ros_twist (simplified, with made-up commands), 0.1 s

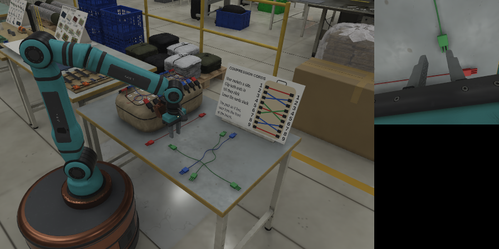R 504 -182 80, 0 1 -100, -93 -38 -1, 34. Camera 107 -1217 884, 34 76 -56, 91 -41 0

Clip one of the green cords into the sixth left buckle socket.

twist: {linear: {x: -0.005, y: -0.010, z: -0.013}, angular: {x: 0.00, y: 0.00, z: 0.00}}
gripper: {position: 0.034}
